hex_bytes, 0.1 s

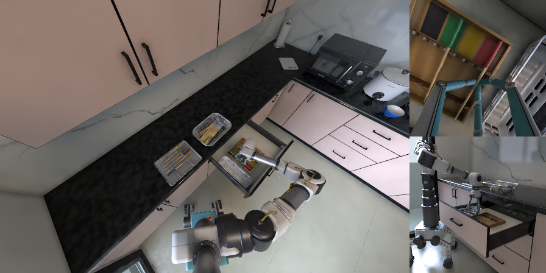R 302 1125 407, 0 100 -1, -72 0 -69, 4, tips 0 -11 199, 6 5 198, -5 4 198. Base. Camera 1162, 0 87 50, 100 1 0

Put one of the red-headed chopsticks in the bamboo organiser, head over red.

80180380C800800800FFF800800800800800800800800800800800800
